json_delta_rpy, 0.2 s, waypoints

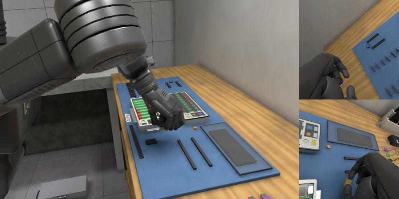R 481 -107 48, -7 8 -99, 85 -52 -10, 5, tips 18 32 106, 18 59 108, 6 44 67, -10 41 60, -22 40 55. L 458 458 164, 0 0 -100, -100 4 0, 8, tips 17 -30 106, 18 -64 108, 7 -43 74, -9 -40 66, -22 -39 59. Base. Camera 330 -665 407, 17 90 -41, 98 -21 -5

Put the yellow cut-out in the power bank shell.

{"right": {"position": {"x": -17.0, "y": 24.4, "z": -0.8}, "rotation": {"roll": 1.4, "pitch": 0.3, "yaw": 10.3}, "grip": 0.02, "thumb": {"thumb_x": -0.2, "thumb_y": 0.9, "thumb_z": -0.8}, "index": {"index_x": 0.3, "index_y": -1.9, "index_z": -1.0}, "middle": {"middle_x": 0.0, "middle_y": 0.0, "middle_z": -0.1}, "ring": {"ring_x": -0.2, "ring_y": 0.2, "ring_z": -0.2}, "little": {"little_x": 0.5, "little_y": -0.3, "little_z": 0.2}}, "left": {"position": {"x": 0.2, "y": 0.0, "z": -0.5}, "thumb": {"thumb_x": 0.1, "thumb_y": 0.2, "thumb_z": 0.0}, "index": {"index_x": 0.2, "index_y": 1.0, "index_z": -0.2}, "middle": {"middle_x": 0.0, "middle_y": -0.1, "middle_z": -0.6}, "ring": {"ring_x": 0.0, "ring_y": 0.0, "ring_z": 0.1}, "little": {"little_x": 0.2, "little_y": -0.3, "little_z": -0.7}}}
